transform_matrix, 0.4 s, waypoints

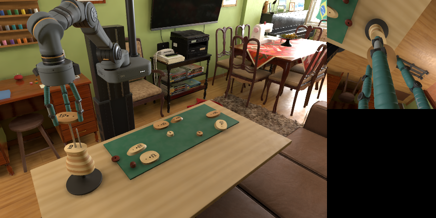R 504 -403 1133, 0 -1 -100, 96 -27 0, 76. Base. Camera 1224 -502 1526, -71 51 -49, 58 81 -1
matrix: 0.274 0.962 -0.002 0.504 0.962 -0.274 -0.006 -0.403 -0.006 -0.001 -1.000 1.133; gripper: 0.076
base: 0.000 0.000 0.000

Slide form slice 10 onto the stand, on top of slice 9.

matrix: 0.274 0.962 -0.002 0.504 0.962 -0.274 -0.006 -0.404 -0.007 -0.001 -1.000 1.059; gripper: 0.067
